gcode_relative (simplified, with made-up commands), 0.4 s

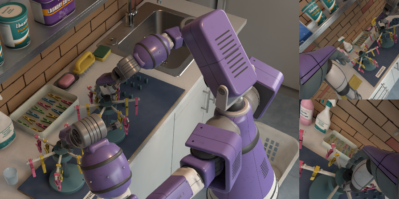R 530 -41 224, 0 -1 -100, 100 -7 0, 38, tips 15 20 124, 23 73 125, 7 74 125, -10 40 66. L 329 399 449, 0 0 -100, -92 39 0, 90, tips 15 6 124, 23 -99 125, 6 -99 125, -10 -40 66. Base. Camera -263 1072 1477, 35 -65 -68, -88 -48 1

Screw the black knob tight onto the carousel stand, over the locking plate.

T1 G91 G1 X-0.5 Y-0.1 Z0.6 A0.1 B-0.4 C40.2 S37.8
T2 G91 G1 X0.0 Y0.0 Z0.0 A0.0 B0.0 C0.0 S90.2
